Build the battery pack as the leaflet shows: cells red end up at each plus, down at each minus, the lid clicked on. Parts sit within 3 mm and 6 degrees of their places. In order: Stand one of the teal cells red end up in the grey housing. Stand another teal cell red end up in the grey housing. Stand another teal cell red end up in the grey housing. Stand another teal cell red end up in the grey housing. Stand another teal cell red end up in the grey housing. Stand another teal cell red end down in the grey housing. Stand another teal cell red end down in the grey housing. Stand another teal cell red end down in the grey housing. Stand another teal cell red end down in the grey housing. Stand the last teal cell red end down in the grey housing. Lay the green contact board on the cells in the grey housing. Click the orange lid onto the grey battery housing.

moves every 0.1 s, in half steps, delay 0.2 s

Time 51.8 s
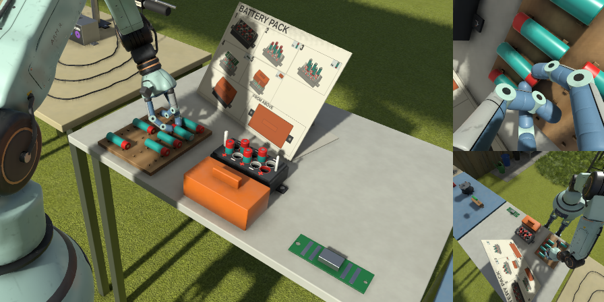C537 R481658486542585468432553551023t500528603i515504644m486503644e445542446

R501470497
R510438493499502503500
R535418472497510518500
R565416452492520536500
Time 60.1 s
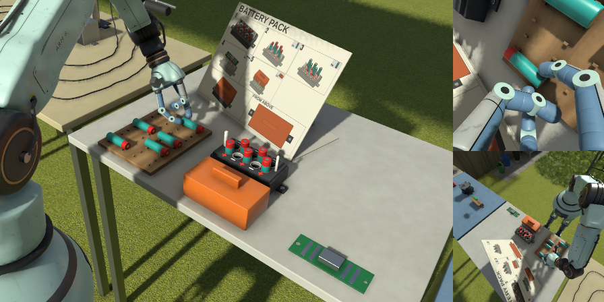C537 R488657494547581464436559549033t500528603i520511646m480511646e446551451

hold
hold
hold
Ri492496501m508496501
Ri484491492m516491492
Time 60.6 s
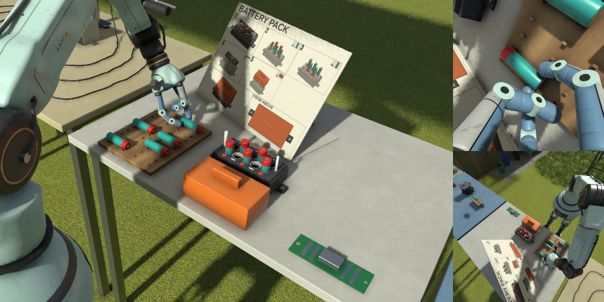C537 R488658494547581464436559549033t500528603i520511646m480511646e446551451

Ri484491492m516491492
Ri484492491m516492491
Ri483495491m517495491
Ri482497491m518497491
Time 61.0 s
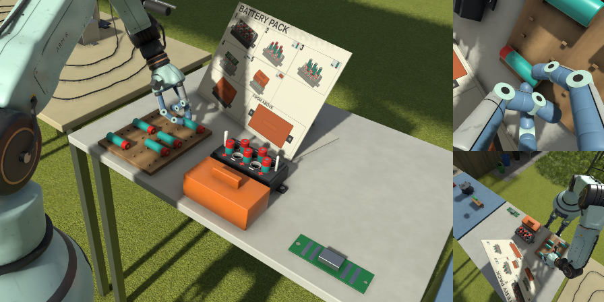C537 R488658494547581464436559549023t500528603i514504644m485504644e446551451

hold
Rt500500499
Rt500500498
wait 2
R502468499501500502500
R507432496502502508500
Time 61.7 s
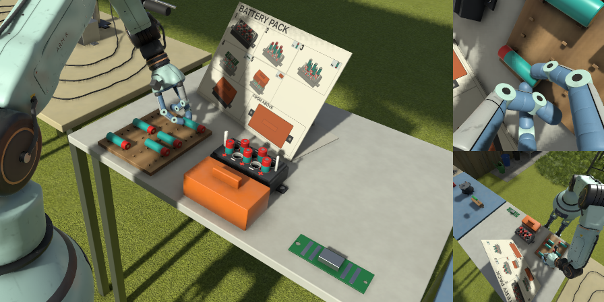C537 R488658494547581464436559549023t500528601i514503644m485504644e446551451

R522406478504508534500
R542398460508514560500
R559408448518516576500
R564432442527514580500
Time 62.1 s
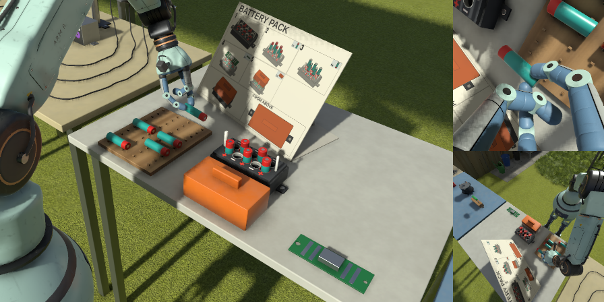C537 R492640490524591466427540555023t500528601i514503644m485504644e453538441

R565452440537510578500
R566466437548508573500
R567474435558512564500
R568480430566516555500
